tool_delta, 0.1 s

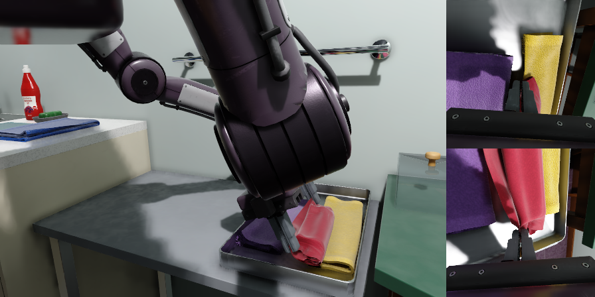R 113 334 560, 38 90 -19, 79 -43 -43, 3. L 211 334 766, 42 89 -20, 77 -46 -44, 3. Base. Camera 1104, -1 25 97, 100 4 0

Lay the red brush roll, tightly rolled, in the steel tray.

R499495503497501500501 L500495504499500500501 B500500500
